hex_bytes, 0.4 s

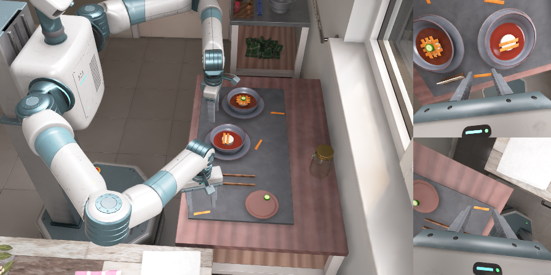R -30 1186 776, 0 100 -1, -98 0 -20, 64. L 13 1180 1196, 0 100 0, -24 0 -97, 54. Base. Camera 1255, -1 74 67, 100 1 0

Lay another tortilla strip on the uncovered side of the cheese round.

8057FF804800800800800B25B117F080980C6AC966800800800
